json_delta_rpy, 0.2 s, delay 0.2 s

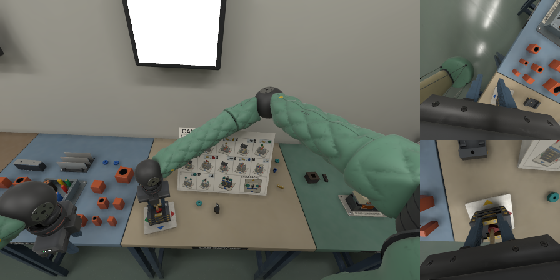R 668 -31 954, 0 0 -100, -49 -87 0, 33. L 648 222 1102, 0 0 -100, 87 -50 0, 33. Base. Camera 274 112 1681, 49 -54 -69, -70 -71 5

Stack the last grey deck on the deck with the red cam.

{"right": {"position": {"x": -0.8, "y": -0.3, "z": 24.7}}}
